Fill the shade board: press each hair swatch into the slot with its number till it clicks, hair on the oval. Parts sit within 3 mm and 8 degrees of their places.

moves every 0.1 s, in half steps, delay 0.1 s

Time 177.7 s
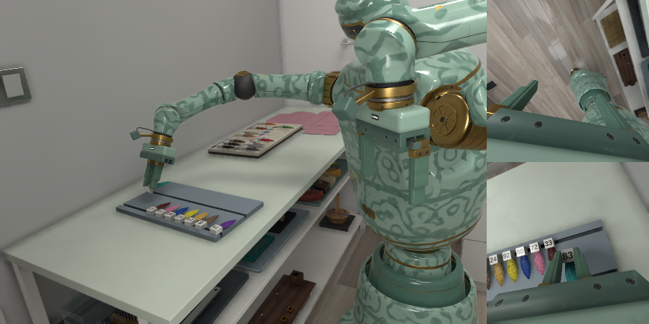C519 R421606514467587465426499567022e499541572 L550562382503600500474501597110e617500361

R566500611500526497500
R566500611499526499500
R566498611500526500500
R566500611501524499500
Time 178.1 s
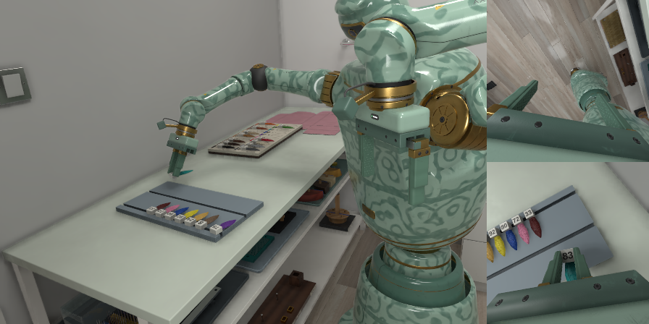C519 R435606537461587471440500580022e515541593 L550562382503600500474501597110e617500361

R565500609500524497500
R566500611500526497500
R566498611501526499500
R568498609501524499500
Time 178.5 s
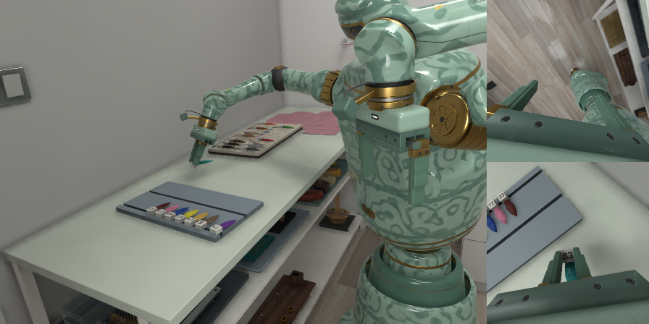C519 R449605560457587478455500589022e536547607 L550562382503600500474501597110e617500361

R566500611500524500500
R568500612500526500500e604550525
R568498612501526499500e601548517
R569500611500526497500e595548507
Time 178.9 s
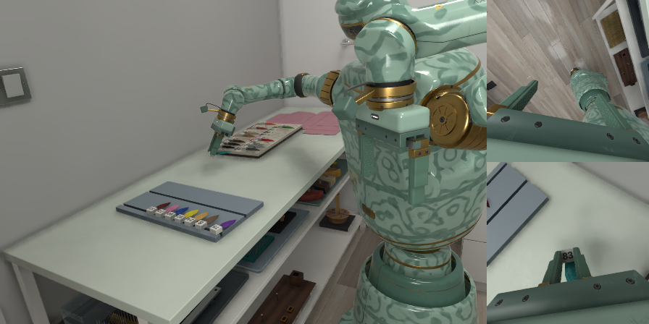C519 R463605583453587486472500596022e558557613 L550562382503600500474501597110e617500361

R569500611500526497500
R569500611500526500500
R568498612501526499500
R569498614501526499500e570518489
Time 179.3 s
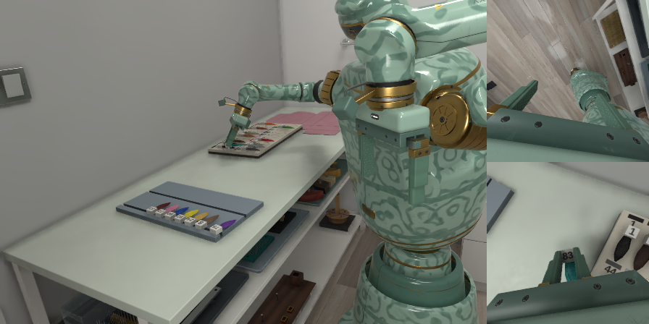C519 R478604606452587495491500600022e576564612 L550562382503600500474501597110e617500361

R569498611501524499500
R571498609500524500500
R571498609500526500500e547502488
R571500609500526500500e541504488
